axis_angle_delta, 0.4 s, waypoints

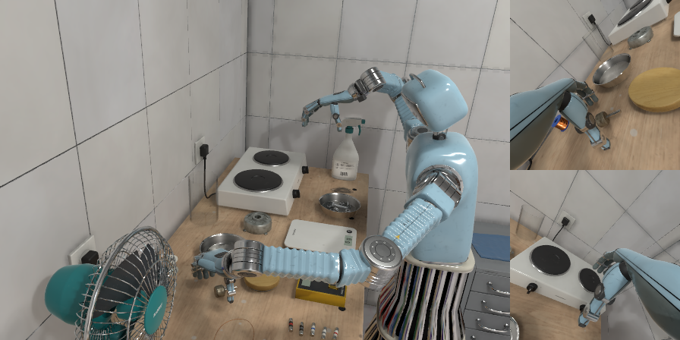R 430 -240 283, 0 0 -100, 98 -18 0, 108, tips 16 23 126, 25 155 127, 7 155 127, -11 156 122, -28 156 103. L 601 445 41, 0 0 -100, -74 67 0, 95, tips 16 -32 128, 25 -143 127, 6 -143 127, -12 -144 122, -27 -142 108. Camera 301 1307 777, 22 -89 -41, -97 -25 3

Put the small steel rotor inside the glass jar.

right position: -0.1 0.0 0.0
left position: 0.0 0.0 -1.8; rotation: 0.36 0.14 -0.92 0.2; gripper: 6.6; thumb: 0.0 -1.1 0.0; index: 0.0 1.9 0.0; middle: 0.0 1.9 0.0; ring: 0.0 1.9 0.0; little: -0.1 1.4 -0.2
